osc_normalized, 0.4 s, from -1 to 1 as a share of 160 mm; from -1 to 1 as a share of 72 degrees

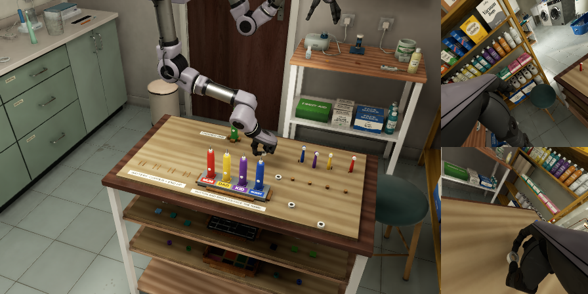R 426 -212 61, 1 -1 -100, 80 60 0, 8, tips 15 29 108, 22 59 110, 5 45 63, -12 42 56, -28 39 51. L 520 278 461, 0 0 -100, -100 0 0, 96, tips 15 12 123, 26 -105 124, 5 -106 125, -16 -106 122, -40 -102 103. Base. Camera 679 -1402 953, -28 77 -58, 94 35 0

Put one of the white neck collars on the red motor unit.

[-0.282, -0.290, 0.258, 0.003, 0.004, 0.214, 1.00, 0.000, 0.000, 0.000, 0.000, 0.000, 0.000, 0.000, 0.000, 0.000, 0.000, 0.000, 0.000, -0.001, 0.006, -0.005, 0.000, 0.000, 0.000, 0.000, 0.000, 0.000, -1.00, 0.000, 0.000, 0.000, 0.000, 0.000, 0.000, 0.000, 0.000, 0.000, 0.000, 0.000, 0.000, 0.000, 0.000, 0.000, 0.000, 0.000, 0.000]
